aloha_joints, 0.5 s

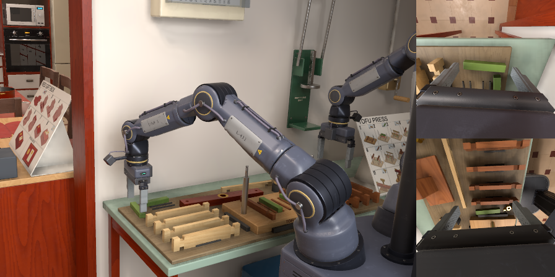R joints -7 20 -11 105 -19 56 94, 434 -265 953, 0 0 -100, -100 -4 0, 110. L joints 7 59 -24 51 2 66 66, 620 384 850, 0 0 -100, 100 -9 0, 109. Torso joints 499. Base. Camera -591 919 1402, 81 -53 -25, -53 -84 5
[0.115, 1.032, -0.423, 0.886, 0.036, 1.151, 1.149, 0.99, -0.116, 0.351, -0.198, 1.826, -0.339, 0.970, 1.649, 1.00, 0.499, 0.000, 0.000, 0.000]

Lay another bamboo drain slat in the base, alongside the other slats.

[0.112, 1.033, -0.423, 0.894, 0.036, 1.140, 1.152, 0.99, -0.116, 0.352, -0.198, 1.825, -0.339, 0.971, 1.648, 1.00, 0.499, 0.000, 0.000, 0.000]
